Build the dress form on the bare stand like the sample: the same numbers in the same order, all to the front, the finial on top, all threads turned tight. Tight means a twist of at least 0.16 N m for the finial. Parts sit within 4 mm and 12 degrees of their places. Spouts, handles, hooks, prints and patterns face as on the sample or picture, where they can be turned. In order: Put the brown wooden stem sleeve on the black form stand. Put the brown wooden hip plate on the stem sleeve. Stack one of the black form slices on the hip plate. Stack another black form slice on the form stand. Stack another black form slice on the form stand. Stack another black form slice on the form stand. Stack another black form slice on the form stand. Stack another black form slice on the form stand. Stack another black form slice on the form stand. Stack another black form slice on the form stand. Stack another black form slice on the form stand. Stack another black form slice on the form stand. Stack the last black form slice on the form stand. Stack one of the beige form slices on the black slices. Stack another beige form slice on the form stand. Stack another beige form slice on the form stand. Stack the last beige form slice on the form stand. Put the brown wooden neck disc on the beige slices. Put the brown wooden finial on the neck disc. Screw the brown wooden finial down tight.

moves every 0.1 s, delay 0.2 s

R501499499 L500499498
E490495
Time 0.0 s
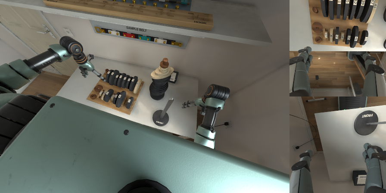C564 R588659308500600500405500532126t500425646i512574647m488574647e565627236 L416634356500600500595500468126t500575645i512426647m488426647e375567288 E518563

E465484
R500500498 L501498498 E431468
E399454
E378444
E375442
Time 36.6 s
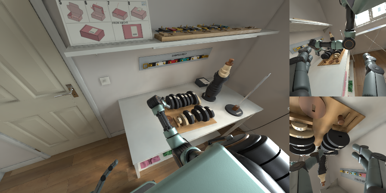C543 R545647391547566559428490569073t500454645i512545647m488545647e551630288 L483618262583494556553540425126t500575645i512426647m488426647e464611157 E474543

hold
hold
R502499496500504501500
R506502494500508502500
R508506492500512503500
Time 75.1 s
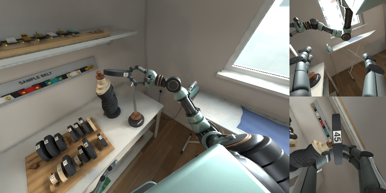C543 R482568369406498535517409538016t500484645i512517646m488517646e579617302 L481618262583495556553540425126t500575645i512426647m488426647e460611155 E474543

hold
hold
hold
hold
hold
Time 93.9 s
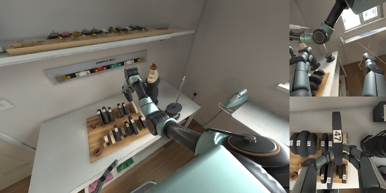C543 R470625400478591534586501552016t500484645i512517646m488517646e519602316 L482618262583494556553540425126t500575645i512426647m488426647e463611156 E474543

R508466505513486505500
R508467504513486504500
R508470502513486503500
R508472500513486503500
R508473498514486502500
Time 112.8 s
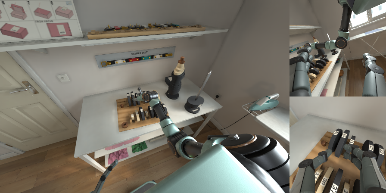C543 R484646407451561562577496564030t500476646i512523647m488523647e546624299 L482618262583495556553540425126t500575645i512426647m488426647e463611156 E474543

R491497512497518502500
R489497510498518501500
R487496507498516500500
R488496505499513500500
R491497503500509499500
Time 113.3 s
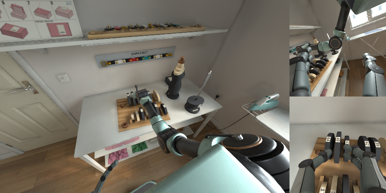C543 R480646414469564571592501539030t500476646i512523647m488523647e533620302 L482618262583495556553540425126t500575645i512426647m488426647e463611156 E474543

R495499500500505499500
hold
R501499499
hold
hold
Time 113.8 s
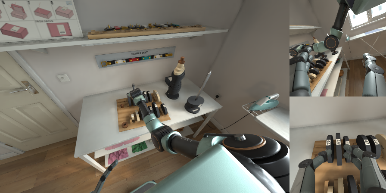C543 R476645416480565574597500526030t500476646i512523647m488523647e525616303 L482618262583495556553540425126t500575645i512426647m488426647e463611156 E474543

hold
R501508499501499501500
R502519498
R503531497500499501500
R502535498
R501537499
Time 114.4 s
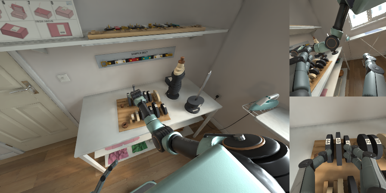C543 R476649416479564574596501526030t500476646i512523647m488523647e526617302 L482618262583495556553540425126t500575645i512426647m488426647e463611156 E474543

R501533499
R501526499
R500517499
R500508499
hold
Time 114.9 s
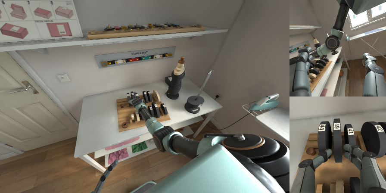C543 R477667415478564574596501527030t500476646i512523647m488523647e527617303 L482618262583495556553540425126t500575645i512426647m488426647e463611156 E474543

hold
R501500499t500505500i500495500m500495500
R501502499t500506500i500494500
Rt500506500i500494500m500495500
Rt500506500i500494500m500495500
Rt500501500i500499500m500494500
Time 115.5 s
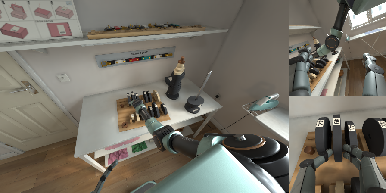C543 R477669415478564574596502527023t500479646i512520647m488520647e527617304 L482618262583495556553540425126t500575645i512426647m488426647e463611156 E474543

Rt500507497i500494498m500495498
Rt500518492i500486494m500488495
R501497499t500528485i500479490m500481490
R501488499t500529484i500477490m500478490
R501476499i500477490
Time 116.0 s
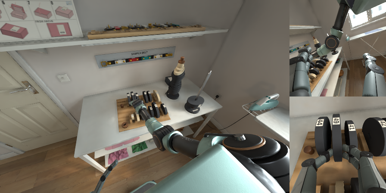C543 R477670415478564574596501527017t500483645i512516647m488517647e527617304 L482618262583495556553540425126t500575645i512426647m488426647e463611156 E474543

R500462499500500500500
R500451499
R500445499
R500442500
R499442501501498500500
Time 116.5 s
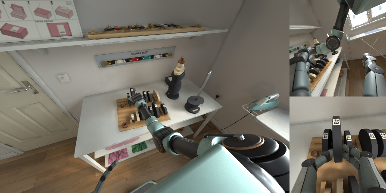C543 R477653415479564573596501527016t500484645i512516647m488516646e527618302 L482618262583495556553540425126t500575645i512426647m488426647e463611156 E474543

R497443502502495500500
R494448503505489500500
R492452504507485500500
R492458503509483499500
R493461502510482499500
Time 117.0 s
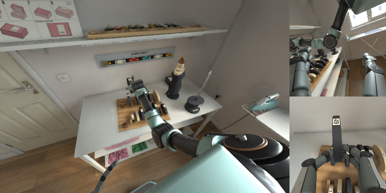C543 R475624416470561573593500538016t500484645i512516647m488516646e526615306 L482618262583494556553540425126t500575645i512426647m488426647e463611156 E474543

R495466500510483499500
R496466499511484499500
R497467497512484499500
R497469496512484499500
R499470495513485499500
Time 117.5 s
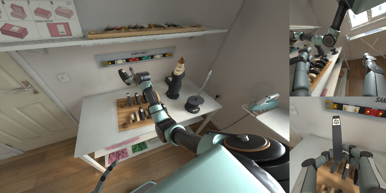C543 R471605417450549571577488563016t500484645i512516647m488516646e530612311 L482618262583495556553540425126t500575645i512426647m488426647e463611155 E474543

R500471494513485498500
R501473492514486498500
R502473492514486498500
R503475491514487499500
R504475490515487499500
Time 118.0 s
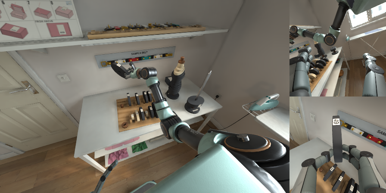C543 R470591415434536566559471575016t500484645i512517647m488516646e537611315 L482618262583495556553540425126t500575645i512426647m488426647e463611155 E474543

R506478489515487498500
R506478488515488498500
R507479487515488499500
R508480486516489499500
R509482485516489498500t500527486i500476489m500478490
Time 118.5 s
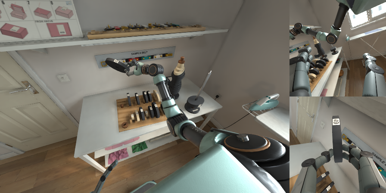C543 R472578409419522555537446576016t500484645i512517647m488517646e545611317 L482618262583495556553540425126t500575645i512426647m488426647e463611155 E474543

R510483483517489498500
R511484483517489499500
R512485482517490499500
R513486481517490499500
R513488481517490499500
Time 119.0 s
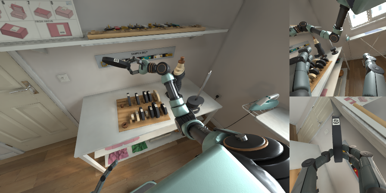C543 R477569401410510543521424562016t500484645i512517647m488517646e556610318 L482618262583495556553540425126t500575645i512426647m488426647e463611156 E474543

R514491481516491500500
R514493482515492500500
R511494485512493500500
R508496488509495500500
R504498493
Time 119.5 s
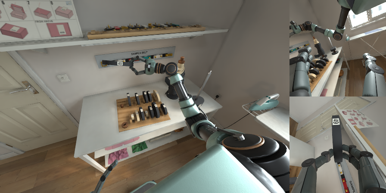C543 R483564391404501529512409540016t500484645i512517647m488517646e569609317 L482618262583495556553540425126t500575645i512426647m488426647e462611156 E474543

hold
hold
hold
R500498498 B501495498
B503487495
B505477490
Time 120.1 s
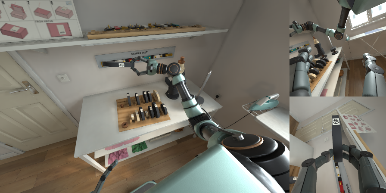C543 R485564389404499526510407535016t500484645i512517647m488517646e573609316 L482618262583495556553540425126t500575645i512426647m488426647e462611156 E474543

B506469486
B507460483
B509453480
B510445477
B511441475
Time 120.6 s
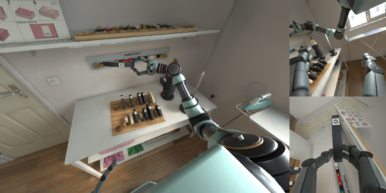C543 R485563389404499527510407535016t500484645i512517647m488517646e574609316 L482618262583494556553540425126t500575645i512426647m488426647e463611156 E474543

B511436473
B512433471
B512430470
B513430470
B513429469
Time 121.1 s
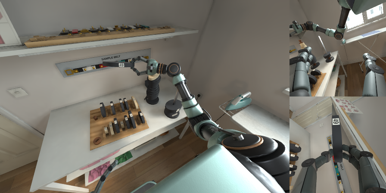C543 R485563389404499527510407535016t500484645i512517647m488517646e574609316 L482618262583494556553540425126t500575645i512426647m488426647e463611156 E474543

B512431470
B511435472
Rt500526487i500475488m500477490 B511440474
R499497496501500500500 B510445476
R498498497 B509453480
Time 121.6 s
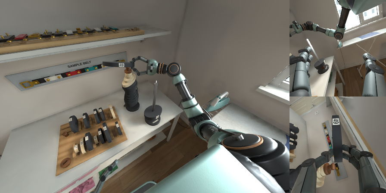C543 R485564389404499526510407535016t500484645i512517647m488517646e573609315 L482618262583495556553540425126t500575645i512426647m488426647e462611155 E474543

B508460483
B506469486
B504477490
B503486494
B501494498
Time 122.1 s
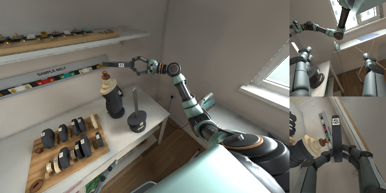C543 R485564388404499526510407535016t500484645i512516647m488517646e572609315 L482618261583495556553540425126t500575645i512426647m488426647e461611154 E474543

hold
hold
hold
hold
hold
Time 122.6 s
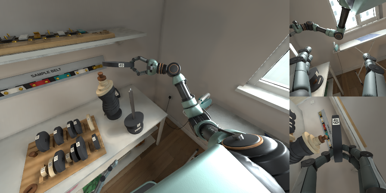C543 R485563389404499526510407535016t500484645i512516647m488517646e573609316 L482618262583495556553540425126t500575645i512426647m488426647e462611155 E474543

hold
hold
hold
R503498494503498500500
R507498489507497500500
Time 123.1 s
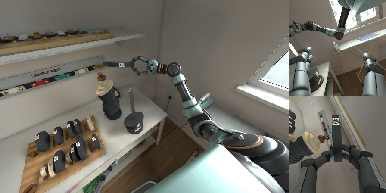C543 R485563389404499526510407535016t500484645i512516647m488517646e573609316 L482618262583495556553540425126t500575645i512426647m488426647e462611155 E474543

R511498484511495500500
R514499480513493500500
R518503476514492499500
R521507474515492499500
R522513473514492498500
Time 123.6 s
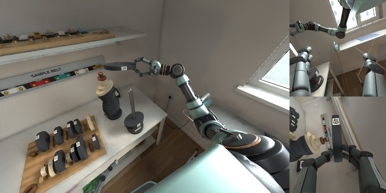C543 R489563383402497519508403522016t500484645i512516647m488517646e581608314 L482618262583495556553540425126t500575645i512426647m488426647e462611156 E474543

R521517475511493497500
R515517480507494497500
R508514486504496497500
R503507492
R500502497
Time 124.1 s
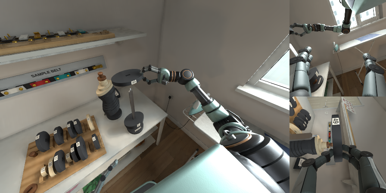C543 R499571371400499506502400502016t500484645i512516647m488517646e599601307 L482618262583495556553540425126t500575645i512426647m488426647e462611156 E474543

hold
hold
R499509499500499502500
R499519500500498503500
R498523501499497503500
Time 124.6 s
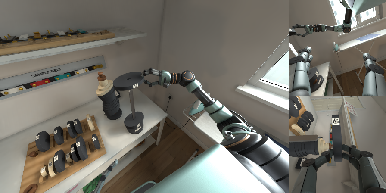C543 R501573369400500505500400500016t500484645i512516647m488517646e602600305 L482618262583495556553540425126t500575645i512426647m488426647e462611156 E474543

R498520502499497502500
R499512501
R500503499500500501500
hold
hold
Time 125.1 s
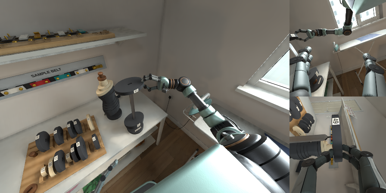C543 R500583370400496501504400501016t500484645i512516647m488517646e596607303 L482618262583495556553540425126t500575645i512426647m488426647e462611156 E474543

hold
hold
R499499499
R499501499500500499500
R499505498
R500509498
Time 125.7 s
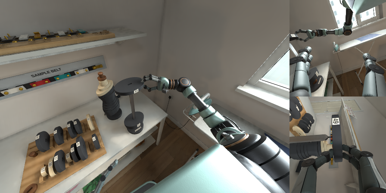C543 R500583370400496501504400501016t500484645i512516647m488517646e596607303 L482618262583495556553540425126t500575645i512426647m488426647e462611156 E474543

R500510498
R500510499t500525488m500476489
R500509499
R500507499
R499506498
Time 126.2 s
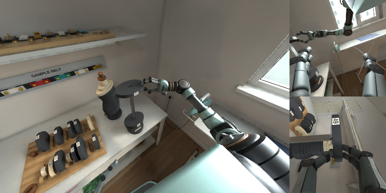C543 R500588370400496501504400501016t500484645i512516647m488517646e595609302 L482618262583495556553540425126t500575645i512426647m488426647e462611156 E474543

R499506498
hold
R500500499
hold
hold
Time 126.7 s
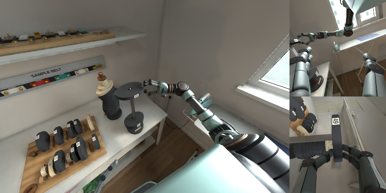C543 R500592370400497501503400501016t500484645i512516646m488516646e594610301 L482618262583495556553540425126t500575645i512426647m488426647e462611156 E474543

R500508498
R500520498
R500533499
R500540499
R500545499
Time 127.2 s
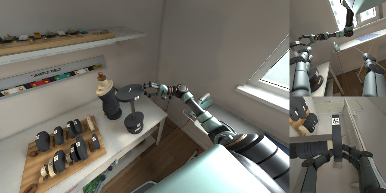C543 R500597370400497501504400501016t500484645i512516646m488516646e594612299 L482618262583495556553540425126t500575645i512426647m488426647e462611156 E474543

R499546499
R499547499
R500546498
R500546499
R500546499
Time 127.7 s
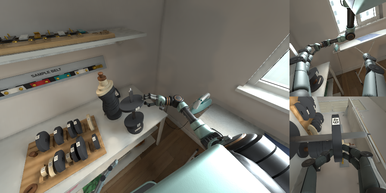C543 R500622370400496501504400501016t500484645i512516646m488516646e585619295 L482618262583495556553540425126t500575645i512426647m488426647e462611156 E474543

R500545499
R500544499
R500536499
R500528499
R500519499
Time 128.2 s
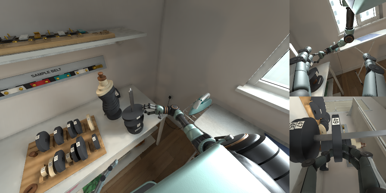C543 R500646370400496501504400501016t500484645i512516646m488516646e575623295 L482618262583495556553540425126t500575645i512426647m488426647e462611156 E474543

R500512499
R500506499
hold
hold
hold
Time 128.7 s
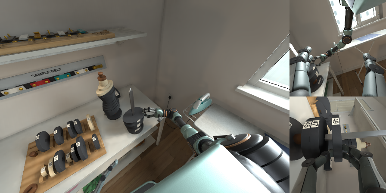C543 R500655370400496501504400501016t500484645i512516646m488516646e570623298 L482618262583495556553540425126t500575645i512426647m488426647e462611156 E474543

hold
R500498499t500520492i500481491m500482492
R501498499t500507498i500493498m500494498
R504501499t500499500i500501500m500501500
R507505499t500498500i500502500m500502500
R509507499t500497500i500503500m500503500
R510508499t500497500i500504500m500504500
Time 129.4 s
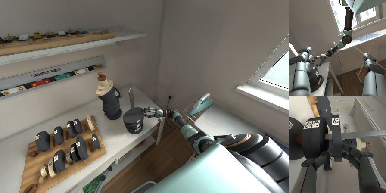C543 R501655370400497501503400501018t500482646i512517647m488517647e570623298 L482618262583495556553540425126t500575645i512426647m488426647e462611156 E474543

R507508499t500498499m500503500
R506507499
R509505499
R516502499
R523498498t500499501
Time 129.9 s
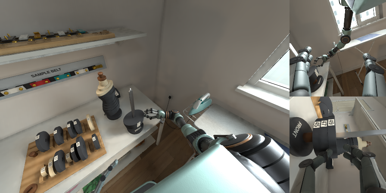C543 R505660370400496501504400501026t500478645i512522647m488521647e569622301 L482618262583495556553540425126t500575645i512426647m488426647e462611156 E474543

R528498495i500501500m500501500
R524510484498500498500
R516525472496500497500t500499500
R512533463495499496500
R510533461495499496500
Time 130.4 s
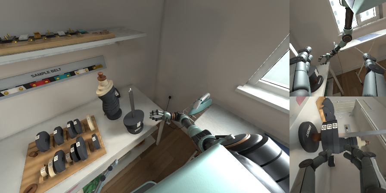C543 R517663366400498501502400503028t500477646i512522647m488522647e575621299 L482618262583495556553540425126t500575645i512426647m488426647e462611156 E474543

R510533458495498495500
R509531456495497495500
R508527455495496496500
R506524453495495496500
R504522451495493496500
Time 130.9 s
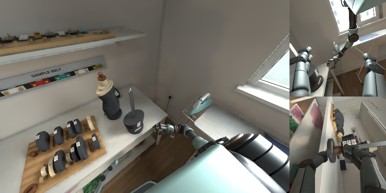C543 R522681345400506498494401513029t500476646i512523647m488522647e580625287 L482618262583495556553540425126t500575645i512426647m488426647e462611156 E474543

R502518451495493496500
R500515449494491496500
R497511449494490496500
R493506450495488496500
R489502450496486496500
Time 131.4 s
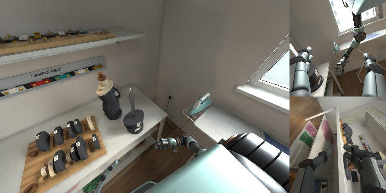C543 R524691321402512486485403520029t500476646i512523647m488522647e584627273 L482618262583495556553540425126t500575645i512426647m488426647e462611156 E474543

R484496454496483495500
R480491461498482494500
R477486473500482493500
R475483482502483492500
R475480495505485491500
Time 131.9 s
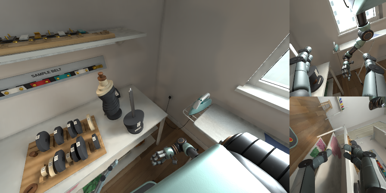C543 R516690294412520456469407520029t500476646i512523647m488522647e584628261 L482618262583495556553540425126t500575645i512426647m488426647e462611156 E474543

R474477504507486490500
R475474514509489488500
R476473521511493487500
R479471527513496487500
R479468531514499488500
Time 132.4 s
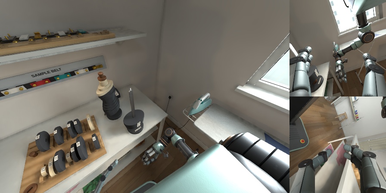C543 R505681293429538441451413502029t500476646i512523647m488522647e576631260 L482618262583495556553540425126t500575645i512426647m488426647e462611156 E474543

R483469531513502489500
R486470530512504490500
R490475524509504493500
R493482517506503496500
R497490508503502498500
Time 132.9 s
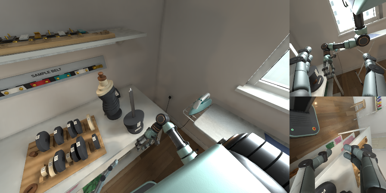C543 R495664311441567455432429483029t500476646i512523647m488522647e567633266 L482618262583495556553540425126t500575645i512426647m488426647e462611156 E474543

R499496502
hold
R500500499
hold
hold
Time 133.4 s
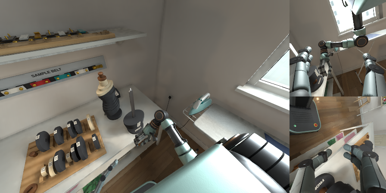C543 R493661314442570459430431482029t500476646i512523647m488522647e564633269 L482618262583495556553540425126t500575645i512426647m488426647e462611156 E474543

R500500500
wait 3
B499500503
B498500512
B495501525
R500499499 B492501539
B490502551
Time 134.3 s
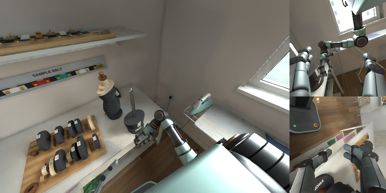C543 R493661314442570459430431482029t500476646i512523647m488522647e564633269 L482618262583495556553540425126t500575645i512426647m488426647e462611156 E474543

B488502561
B487502568
B486501574
B485501579
B485502577
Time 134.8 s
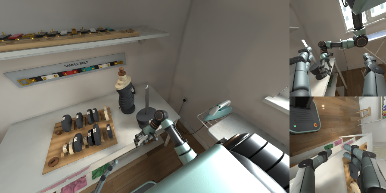C543 R494661314442570459430431482029t500476646i512523647m488522647e564633269 L482618262583494556553540425126t500575645i512426647m488426647e463611156 E474543

B485502575
B486502570
B487501564
B490501553
B492501543
